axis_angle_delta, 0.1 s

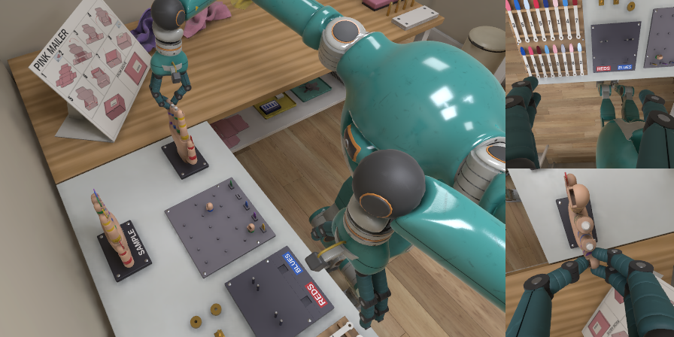R 501 -366 188, 16 3 -99, 99 -4 15, 2, tips 0 -10 143, 12 11 146, -12 8 145. L 411 255 301, 0 0 -100, 0 -100 0, 126, tips 0 75 145, 12 -74 147, -12 -74 147. Base. Camera 641 397 851, -28 -55 -79, -90 44 1

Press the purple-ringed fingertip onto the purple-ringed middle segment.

right position: 0.1 0.1 0.2; rotation: 0.21 0.98 0.00 0.3; gripper: 0.0; thumb: 0.0 3.0 -2.0; index: 0.0 -2.8 -1.5; middle: 0.0 -2.4 -1.4
left position: 0.1 0.0 0.1
base: 0.0 0.0 0.0
